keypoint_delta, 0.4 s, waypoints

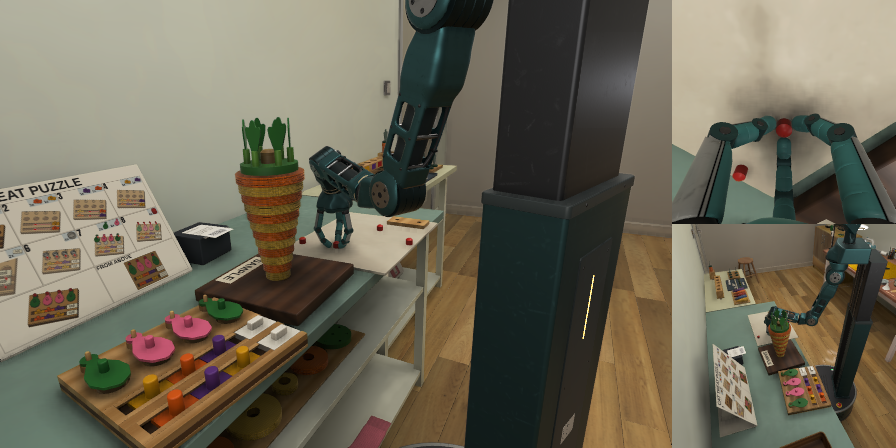R -13 399 1091, 0 100 -1, -26 -1 -97, 23, tips 0 -20 152, 17 10 153, -17 10 153. Base. Camera 1185, -1 30 95, 100 3 0

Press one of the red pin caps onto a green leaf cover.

R501501500494500479505500521t500504500i496498499m505498499 B500500500
